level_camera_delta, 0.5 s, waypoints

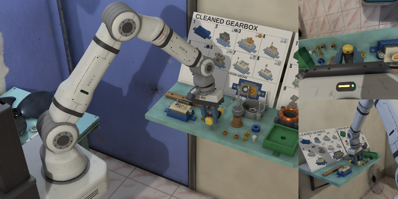R 169 1071 1366, 15 98 -11, -80 18 57, 32. Camera 1108, -3 58 82, 100 5 0

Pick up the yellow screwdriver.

R505440526506498495499
